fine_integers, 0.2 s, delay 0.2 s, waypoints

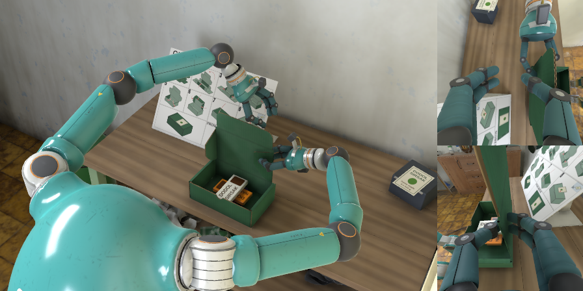R 606 -98 920, 1 91 -41, 100 -1 -1, 2, tips 0 -18 143, 12 1 145, -12 2 145. L 663 -67 1024, 15 -58 -80, -98 2 -19, 37, tips 0 27 145, 12 -27 147, -12 -26 147. Base. Camera -531 -625 2032, 65 39 -65, 52 -86 0
60616,-9837,91970,-15263,-14939,-9784,209,0,-1755,14340,1151,129,14468,-1152,199,14482,66298,-6666,102375,18464,-19980,7972,3677,0,2745,14528,1152,-2650,14662,-1152,-2634,14670,0,0,0

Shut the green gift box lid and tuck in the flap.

60580,-9800,91994,-15324,-15036,-9753,0,0,66,13523,1151,-1102,13762,-1152,-1236,13746,61757,-7124,102155,18325,-19510,6953,3695,0,2776,14535,1151,-2661,14656,-1151,-2666,14678,65,-5,0
